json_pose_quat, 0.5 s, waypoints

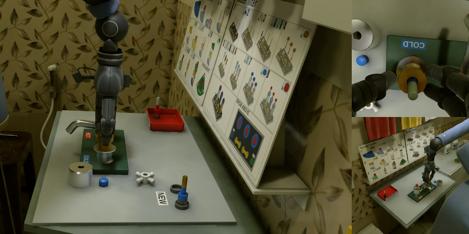R 549 -89 101, -1 -1 -100, -31 95 0, 41, tips 0 -32 176, 15 31 178, -15 31 178. Camera 816 -1072 510, -9 94 -33, 99 13 10
{"arm": {"position": [0.549, -0.089, 0.101], "rotation": [0.005, 0.157, -0.988, 0.002], "gripper": 0.041, "thumb": [0.000, -0.032, 0.176], "index": [0.015, 0.031, 0.178], "middle": [-0.015, 0.031, 0.178]}}

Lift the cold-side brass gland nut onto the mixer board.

{"arm": {"position": [0.547, -0.088, 0.101], "rotation": [0.003, -0.325, -0.946, 0.002], "gripper": 0.033, "thumb": [0.000, -0.028, 0.176], "index": [0.015, 0.026, 0.178], "middle": [-0.015, 0.027, 0.178]}}
